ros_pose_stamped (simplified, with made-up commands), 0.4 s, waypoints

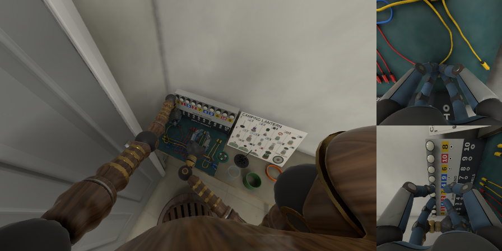R 527 -200 216, 81 -59 0, 42 57 -71, 36, tips 0 -28 179, 28 0 179, 0 28 178, -27 0 179. L 798 -16 31, 0 0 -100, -6 100 0, 0, tips 0 10 179, 12 1 179, 3 -10 178, -12 2 178. Base. Head -10 54. Camera 108 -15 945, 57 -11 -81, -18 -98 0
right_pose: {position: {x: 0.5272, y: -0.1999, z: 0.2164}, orientation: {x: -0.054, y: 0.705, z: -0.461, w: 0.537}}
right_gripper: {position: 0.0360}
right_thumb: {thumb_x: 0.0000, thumb_y: -0.0277, thumb_z: 0.1788}
right_index: {index_x: 0.0283, index_y: -0.0002, index_z: 0.1792}
right_middle: {middle_x: -0.0005, middle_y: 0.0278, middle_z: 0.1785}
right_ring: {ring_x: -0.0274, ring_y: -0.0001, ring_z: 0.1791}
left_pose: {position: {x: 0.7977, y: -0.0158, z: 0.0306}, orientation: {x: 0.031, y: -1.000, z: 0.000, w: 0.001}}
left_gripper: {position: 0.0000}
left_thumb: {thumb_x: 0.0000, thumb_y: 0.0096, thumb_z: 0.1792}
left_index: {index_x: 0.0121, index_y: 0.0006, index_z: 0.1794}
left_middle: {middle_x: 0.0030, middle_y: -0.0097, middle_z: 0.1783}
left_ring: {ring_x: -0.0123, ring_y: 0.0023, ring_z: 0.1778}
base: {forward: 0.0000, left: 0.0000, turn_left: 0.000}
head: {pan: -0.183, tilt: 0.948}

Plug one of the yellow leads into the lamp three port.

right_pose: {position: {x: 0.5261, y: -0.2008, z: 0.2157}, orientation: {x: -0.057, y: 0.705, z: -0.458, w: 0.539}}
right_gripper: {position: 0.0359}
right_index: {index_x: 0.0288, index_y: -0.0006, index_z: 0.1792}
right_middle: {middle_x: -0.0018, middle_y: 0.0290, middle_z: 0.1785}
right_ring: {ring_x: -0.0272, ring_y: -0.0002, ring_z: 0.1788}
left_pose: {position: {x: 0.7961, y: -0.0135, z: 0.0226}, orientation: {x: 0.031, y: -1.000, z: 0.000, w: -0.001}}
left_thumb: {thumb_x: 0.0000, thumb_y: 0.0123, thumb_z: 0.1767}
left_index: {index_x: 0.0105, index_y: 0.0000, index_z: 0.1749}
left_middle: {middle_x: 0.0000, middle_y: -0.0094, middle_z: 0.1753}
left_ring: {ring_x: -0.0120, ring_y: 0.0003, ring_z: 0.1751}
base: {forward: -0.0003, left: 0.0002, turn_left: 0.000}
head: {pan: -0.182, tilt: 0.947}
